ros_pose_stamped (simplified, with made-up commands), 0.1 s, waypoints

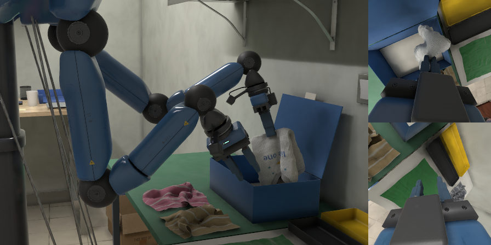R 467 -284 1009, 58 1 -82, 75 -41 52, 38. L 660 -52 1051, 25 -22 -94, -55 -83 4, 7. Base. Camera -44 -1296 1334, 32 93 -18, 95 -32 0
right_pose: {position: {x: 0.4674, y: -0.2843, z: 1.0092}, orientation: {x: 0.800, y: 0.518, z: 0.255, w: 0.162}}
right_gripper: {position: 0.0375}
left_pose: {position: {x: 0.6605, y: -0.0519, z: 1.0511}, orientation: {x: 0.945, y: -0.279, z: 0.155, w: 0.069}}
left_gripper: {position: 0.0066}
base: {forward: 0.0000, left: 0.0000, turn_left: 0.000}

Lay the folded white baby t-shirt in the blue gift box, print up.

right_pose: {position: {x: 0.4677, y: -0.2844, z: 1.0097}, orientation: {x: 0.801, y: 0.518, z: 0.255, w: 0.162}}
left_pose: {position: {x: 0.6609, y: -0.0611, z: 1.0443}, orientation: {x: 0.965, y: -0.198, z: 0.128, w: 0.118}}
left_gripper: {position: 0.0077}
